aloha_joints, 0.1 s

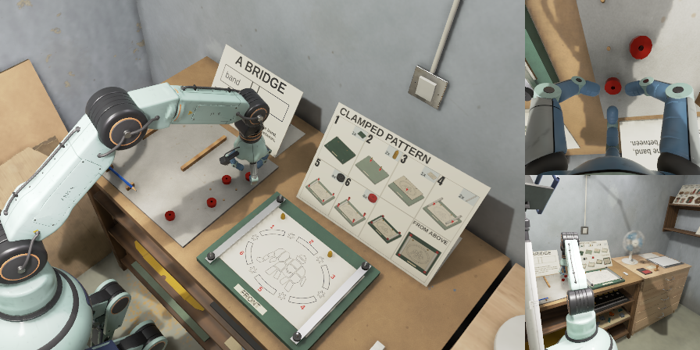R joints 11 36 71 3 62 -69, 572 -112 40, -1 1 -100, 55 83 0, 39, tips 0 -27 132, 24 14 133, -24 14 133. Torso joints 149. Base. Camera -45 -781 1147, 44 45 -78, 72 -70 1
[0.193, 0.627, 1.242, 0.047, 1.089, -1.198, 0.27, 0.000, -0.027, 0.132, 0.024, 0.014, 0.133, -0.024, 0.014, 0.133, 0.149, 0.000, 0.000, 0.000]

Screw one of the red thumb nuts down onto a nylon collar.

[0.192, 0.630, 1.249, 0.047, 1.077, -1.197, 0.27, 0.000, -0.027, 0.132, 0.024, 0.014, 0.132, -0.024, 0.014, 0.133, 0.149, 0.000, 0.000, 0.000]
